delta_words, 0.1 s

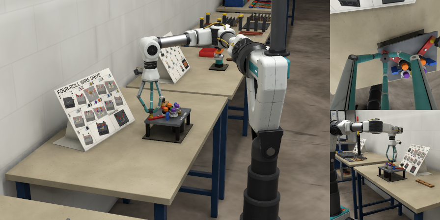R -70 788 2117, 0 100 0, 90 0 44, 23, tips 0 -18 199, 17 8 199, -15 10 199. Base. Camera 927, 0 35 94, 100 1 0

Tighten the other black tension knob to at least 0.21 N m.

R up 1 cw 36 close 15t500516495i479492492m520486491 B500500500
